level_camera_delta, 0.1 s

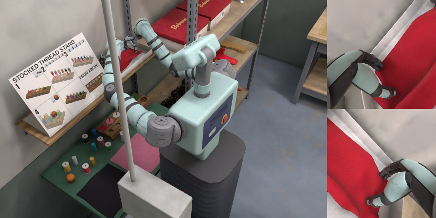R -212 1106 1590, 1 100 -1, -80 1 60, 54, tips 13 6 105, 17 73 105, 4 73 105. L -324 1107 1435, 2 100 -1, 78 -2 -62, 53, tips 13 -6 104, 18 -73 105, 3 -72 105. Base. Camera 1544, -2 71 71, 100 2 0

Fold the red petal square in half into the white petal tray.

R501504500500500499499t500500500i500500500m500499500 L500503499500500500501t500501500i500500500m500500500 B500500500
